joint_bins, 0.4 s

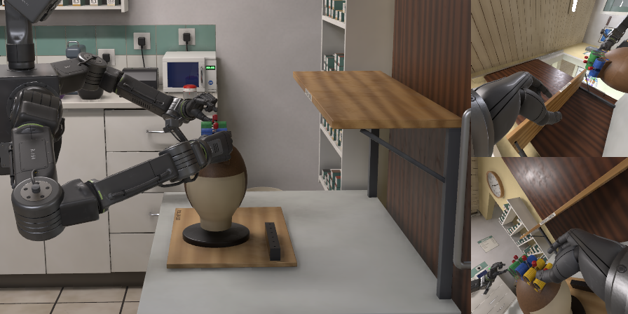R joints -18 63 22 119 137 -32 10, 453 -266 296, 12 98 -15, 97 -9 21, 26, tips 13 13 105, 13 66 106, 5 37 62, -8 34 55, -18 33 50. L joints 98 58 -123 86 44 59 27, 576 187 266, 52 -78 -35, 11 47 -87, 21, tips 12 -16 105, 12 -62 105, 6 -37 62, -8 -34 56, -18 -33 50. Torso joints 694. Camera 17 -1945 661, 27 93 -23, 96 -28 0

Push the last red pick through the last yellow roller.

104 124 188 121 134 93 147 81 128 128 128 128 128 128 128 128 128 128 128 128 128 128 128 127 128 128 127 128 128 128 66 128 128 128 128 128 128 128 128 128 128 128 128 128 128 128 129
